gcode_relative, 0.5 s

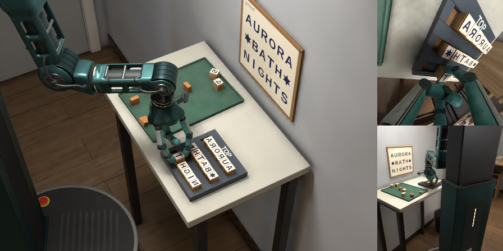R 415 -114 51, 19 -43 -88, 35 -81 47, 32, tips 0 30 106, 19 11 157, -19 11 157. Base. Camera 391 -1190 1357, 4 67 -74, 100 -8 -2

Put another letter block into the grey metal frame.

G91 G1 X1.5 Y-3.2 Z-10.1 A0.0 B0.0 C0.5 S17.1
